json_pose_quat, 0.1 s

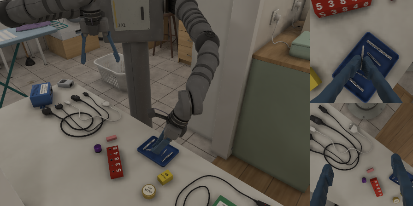R 400 -115 277, 0 0 -100, -4 100 0, 124. L 672 100 33, -9 -44 -89, -98 21 0, 3. Camera 1286 101 677, -82 0 -58, 2 100 -3
{"right": {"position": [0.400, -0.115, 0.277], "rotation": [0.000, 0.018, -1.000, 0.000], "gripper": 0.124}, "left": {"position": [0.672, 0.100, 0.033], "rotation": [0.180, 0.612, -0.756, 0.145], "gripper": 0.003}}

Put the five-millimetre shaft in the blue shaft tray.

{"left": {"position": [0.671, 0.100, 0.023], "rotation": [0.179, 0.612, -0.757, 0.146], "gripper": 0.000}}
